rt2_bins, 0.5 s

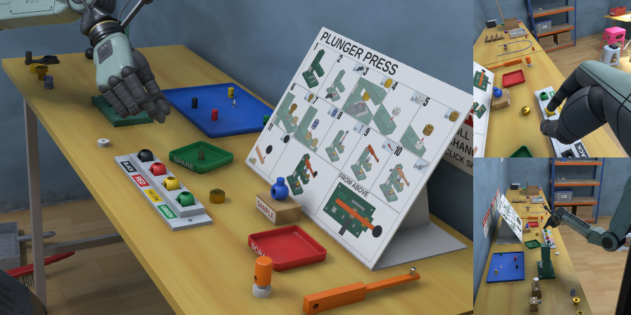R 173 -628 131, 34 -57 -75, -86 -52 0, 8, tips 19 37 148, 21 75 150, 8 53 89, -13 48 80. Camera -740 -1565 623, 71 58 -40, 65 -75 6

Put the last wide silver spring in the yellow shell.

0 197 162 170 107 115 134 238 128 128 128 128 128 128 128 128 128 128 128 128
